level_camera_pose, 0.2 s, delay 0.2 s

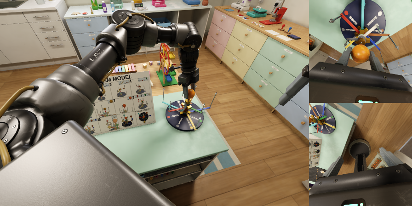R 327 211 167, 0 100 0, 81 0 -59, 110. L 182 493 512, 19 96 -18, 68 0 73, 53. Base. Head 36 48. Camera 683, 0 74 67, 100 0 0
R582553292500600500581500441110 L545623378519596482568500573053 B500500500 E500500

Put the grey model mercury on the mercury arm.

L545622378519596482568500573063
